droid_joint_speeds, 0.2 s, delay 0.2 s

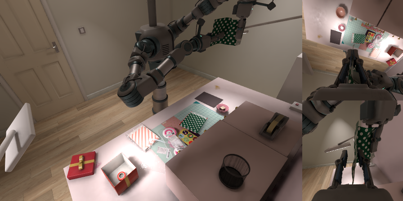R joints 59 68 -41 140 -116 18 -149, 411 -99 596, 52 85 10, 86 -52 -1, 30. L joints 126 -11 -101 38 -54 107 46, 504 -86 592, 0 0 -100, -10 -100 0, 2. Torso joints 439. Base. Camera 529 -957 817, -44 67 -60, 87 49 -9

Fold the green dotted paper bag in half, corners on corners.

[-0.05, 0.00, 0.02, 0.02, -0.05, 0.01, 0.04, 0.69, 0.00, 0.00, 0.00, 0.00, 0.00, 0.00, 0.00, 1.00, 0.000, 0.000, 0.000, 0.00]
